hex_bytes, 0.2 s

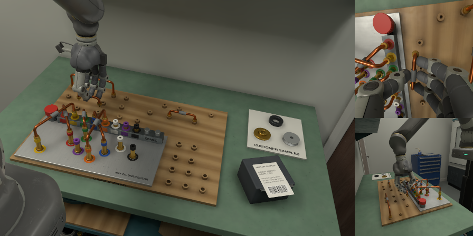R -233 649 847, -3 100 -9, 32 10 94, 8, tips 0 -17 175, 30 12 178, 0 15 177, -30 12 178. Base. Camera 758, 6 65 75, 100 -9 0

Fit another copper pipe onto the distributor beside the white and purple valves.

6BC72D6B381083AA00FFF800800800800800800800800800800800800800800800
